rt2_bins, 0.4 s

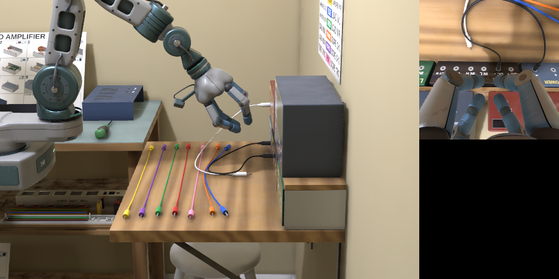R 682 37 134, 60 2 -80, 54 72 43, 29, tips 0 -24 157, 24 0 158, 0 24 157, -24 0 157. Base. Camera 670 -1697 604, -4 96 -29, 100 3 -2

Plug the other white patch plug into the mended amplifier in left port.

0 122 95 90 128 128 128 209 128 128 128 128 128 128 128 128 128 128 128 128 128 128 128
